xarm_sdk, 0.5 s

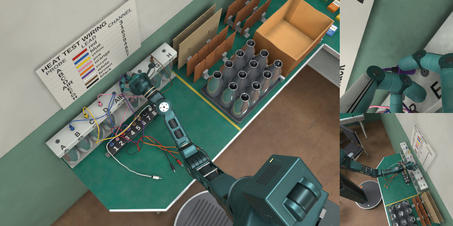R 741 -255 281, 90 -16 -40, -38 13 -92, 22, tips 0 30 107, 11 6 137, -13 8 136. Base. Camera 204 224 1505, 21 -33 -92, -84 -54 1
arm.set_servo_cartesian([741.1, -255.0, 281.4, -113.5, 3.6, -101.4])
arm.set_gripper_position(126)
arm.move_thumb(0.0, 29.5, 106.6)
arm.move_index(11.2, 6.5, 136.6)
arm.move_middle(-13.3, 7.7, 135.6)
base.move(0.0, 0.0, 0.0)

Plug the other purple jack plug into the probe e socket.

arm.set_servo_cartesian([741.4, -255.0, 273.1, -113.4, 3.6, -101.4])
arm.set_gripper_position(41)
arm.move_thumb(0.0, 29.4, 106.0)
arm.move_index(0.9, 1.0, 128.9)
arm.move_middle(-3.8, 2.6, 128.3)
